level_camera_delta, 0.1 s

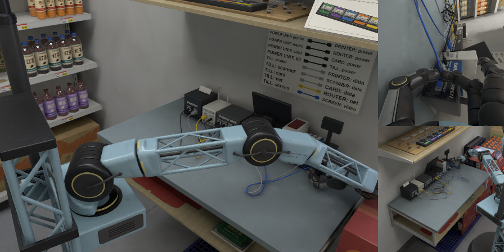R 507 789 1094, -49 32 81, 2 -93 38, 0, tips 0 -14 158, 30 96 176, 0 8 161, -30 96 176. Base. Camera 851, 1 49 87, 100 -2 0

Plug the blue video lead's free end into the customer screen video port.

R500501503500500500500t500505497i500499500m500491495r500500500
